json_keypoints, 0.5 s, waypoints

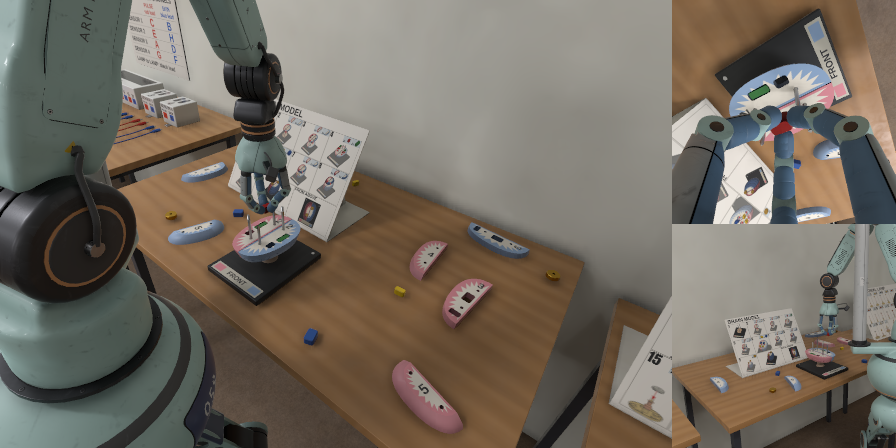R 181 317 191, 0 0 -100, -96 28 0, 10, tips 0 -11 147, 10 6 146, -14 8 146. Base. Camera 219 -323 598, 14 80 -58, 99 -14 4
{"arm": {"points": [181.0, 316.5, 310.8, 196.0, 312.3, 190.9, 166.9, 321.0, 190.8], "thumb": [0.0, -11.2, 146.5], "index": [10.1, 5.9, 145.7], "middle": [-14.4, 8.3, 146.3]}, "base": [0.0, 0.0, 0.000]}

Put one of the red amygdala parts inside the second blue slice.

{"arm": {"points": [182.1, 318.2, 251.8, 193.7, 313.1, 132.0, 174.1, 317.2, 131.6], "thumb": [0.0, -5.4, 143.6], "index": [6.3, 3.7, 143.9], "middle": [-6.4, 0.4, 141.4]}, "base": [0.1, 0.0, 0.000]}
